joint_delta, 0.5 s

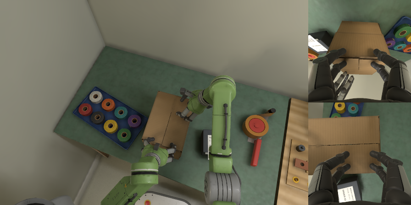R joints -9 8 58 50 77 -135 74, 564 -8 1074, 4 44 -90, 100 -8 0, 48, tips 19 -32 147, 18 33 147, -18 34 147, -18 -33 147. L joints -38 -38 43 121 24 -121 -21, 386 56 1053, 55 -4 -84, 7 100 0, 65, tips 18 41 147, 18 -41 146, -18 -42 146, -18 38 146. Torso joints 820. Base. Camera 196 -19 1901, 40 16 -90, 23 -97 -6

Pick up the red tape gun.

R593501525460583337309485t500504500i500495500m500494500r500505500 L511504496490510504494501t500501500i500500500m500502500r500497501 B500500500
